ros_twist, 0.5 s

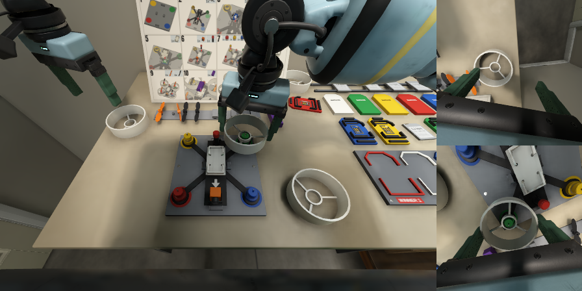R 481 -63 54, 0 1 -100, 26 97 1, 99. L 550 291 101, 0 0 -100, 34 94 0, 110. Base. Head 0 52. Camera 229 0 317, 62 0 -79, 0 -100 0

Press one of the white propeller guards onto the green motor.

right_twist: {linear: {x: 0.000, y: 0.000, z: -0.013}, angular: {x: 0.00, y: 0.00, z: 0.00}}
right_gripper: {position: 0.089}
left_twist: {linear: {x: 0.000, y: 0.000, z: 0.000}, angular: {x: 0.00, y: 0.00, z: 0.00}}
left_gripper: {position: 0.110}
cmd_vel: {linear: {x: 0.000, y: 0.000}, angular: {z: 0.000}}
head: {pan: 0.00, tilt: 0.00}
